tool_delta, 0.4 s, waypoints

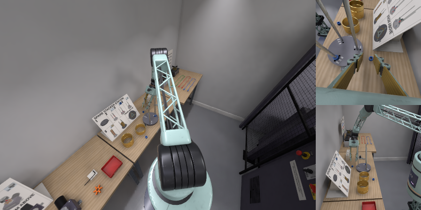R -148 894 899, -36 79 -50, -80 1 60, 45. Camera 987, 0 70 72, 100 0 0

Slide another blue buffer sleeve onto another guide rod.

R503516523499500499501
